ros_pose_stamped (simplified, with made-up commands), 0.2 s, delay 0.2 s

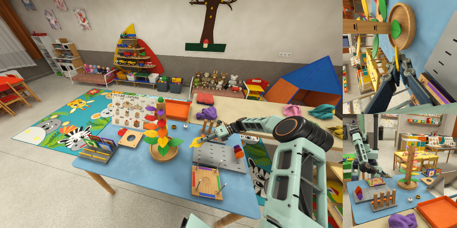R 493 261 160, -49 70 -52, 55 -21 -81, 3. Base. Camera -8 180 793, 65 40 -64, 52 -85 0
pose: {position: {x: 0.4935, y: 0.2607, z: 0.1600}, orientation: {x: -0.776, y: -0.399, z: 0.069, w: 0.483}}
gripper: {position: 0.0027}
base: {forward: 0.0000, left: 0.0000, turn_left: 0.000}

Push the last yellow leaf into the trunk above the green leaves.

pose: {position: {x: 0.4870, y: 0.3235, z: 0.1690}, orientation: {x: -0.770, y: -0.276, z: 0.106, w: 0.566}}
gripper: {position: 0.0000}
